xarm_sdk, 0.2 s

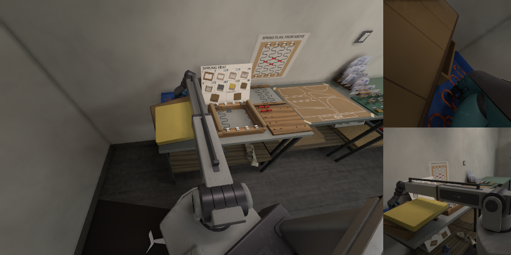R 835 -255 831, 8 -19 -98, 43 89 -14, 41, tips 15 5 122, 15 91 122, 7 32 73, -8 29 66, -17 31 59. Base. Camera 21 130 1509, 55 -34 -76, -52 -85 0
arm.set_servo_cartesian([834.6, -254.8, 831.0, -172.1, 9.0, 155.5])
arm.set_gripper_position(378)
arm.move_thumb(14.9, 5.0, 121.7)
arm.move_index(15.1, 90.6, 121.8)
arm.move_middle(6.8, 32.5, 72.9)
arm.move_ring(-7.8, 28.7, 66.5)
arm.move_little(-17.1, 31.3, 58.6)
base.move(0.0, 0.0, 0.0)

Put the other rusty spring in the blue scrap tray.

arm.set_servo_cartesian([834.5, -254.9, 822.9, -172.1, 9.1, 155.5])
arm.set_gripper_position(244)
arm.move_thumb(14.4, 8.6, 121.7)
arm.move_index(15.2, 87.0, 122.3)
arm.move_middle(6.9, 32.5, 73.5)
arm.move_ring(-8.0, 28.7, 66.0)
arm.move_little(-16.2, 30.9, 59.6)
base.move(0.1, 0.0, 0.0)
